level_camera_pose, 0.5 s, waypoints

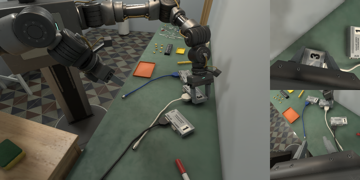R -85 334 449, 48 79 38, 65 -2 -76, 54. L 295 516 516, 13 90 -41, -95 0 -31, 64. Camera 554, -3 66 75, 100 4 0
R479583362548579538565498424054 L574629379513590459405500469064

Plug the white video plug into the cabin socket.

L574633379513590459405500469055
